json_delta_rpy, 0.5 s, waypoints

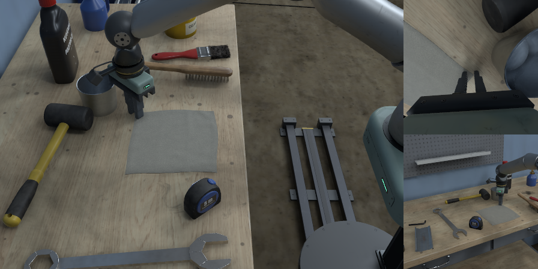R 708 -66 914, 0 0 -100, 73 -68 0, 16. Camera 533 699 1600, 1 -71 -71, -100 -2 0

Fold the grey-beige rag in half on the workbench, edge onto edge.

{"arm": {"position": {"x": -5.5, "y": 5.1, "z": -2.0}, "grip": 0.04}}
